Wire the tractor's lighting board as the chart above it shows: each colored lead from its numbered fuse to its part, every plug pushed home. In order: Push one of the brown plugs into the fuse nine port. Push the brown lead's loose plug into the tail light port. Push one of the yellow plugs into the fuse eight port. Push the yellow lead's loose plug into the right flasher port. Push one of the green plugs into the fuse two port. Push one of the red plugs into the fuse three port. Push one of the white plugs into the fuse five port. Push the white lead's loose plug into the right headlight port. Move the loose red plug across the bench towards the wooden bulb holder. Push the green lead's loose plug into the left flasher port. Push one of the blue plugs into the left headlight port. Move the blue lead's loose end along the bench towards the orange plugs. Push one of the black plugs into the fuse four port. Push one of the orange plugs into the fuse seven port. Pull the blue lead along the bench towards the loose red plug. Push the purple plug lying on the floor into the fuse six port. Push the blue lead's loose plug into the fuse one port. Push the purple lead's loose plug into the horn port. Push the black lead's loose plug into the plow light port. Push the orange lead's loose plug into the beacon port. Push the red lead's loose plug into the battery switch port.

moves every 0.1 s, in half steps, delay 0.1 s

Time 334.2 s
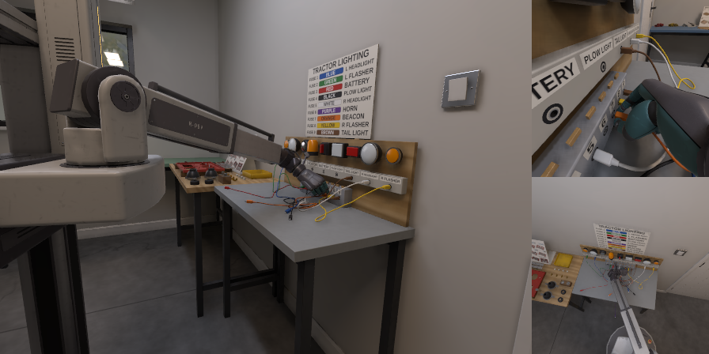C509 R564564527557578526542499409000t512541620i515566623m507533570r492528564l483531557e508522517

R496498492
R491498492t500500499i500501500
R489498492t500501499i500499500
R490498493500502500500i500498500
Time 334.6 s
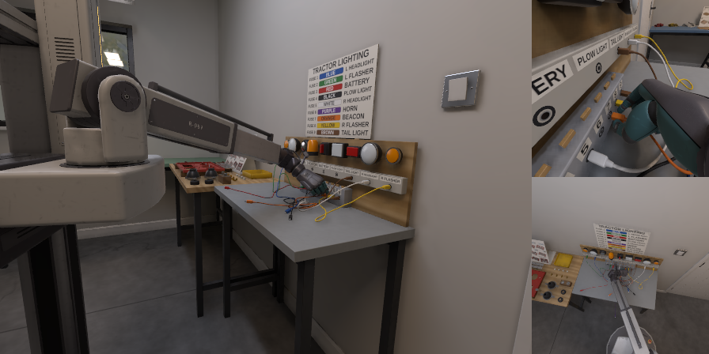C509 R562563525557578526542499409000t512538620i515568623m507533570r492528564l483531557e506521516

R493498495t500502499i500498500
Ri500498500
hold
Rt503494502m500504517r499503514l499501514
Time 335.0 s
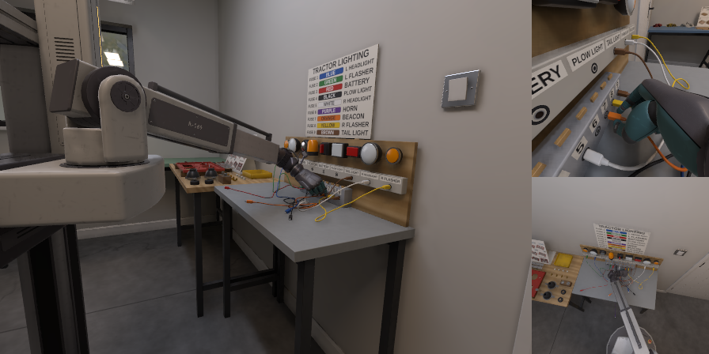C509 R561563525558578526541499409000t512538619i515566623m507532570r492528564l483531557e505521515

Ri501496500
Rt502495502i501495499
Ri501495499
hold
